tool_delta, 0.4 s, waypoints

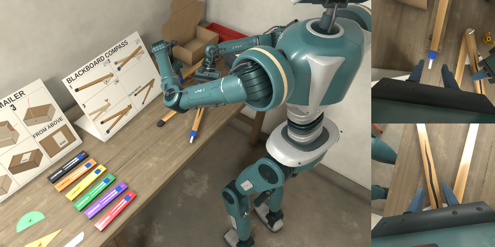R 89 935 1028, -11 88 -46, -97 0 25, 46. L -45 891 1133, 28 90 33, 77 -1 -64, 44. Base. Camera 976, 0 74 68, 100 0 0

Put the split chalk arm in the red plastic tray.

R500500521499500500454 L500500500 B500500500
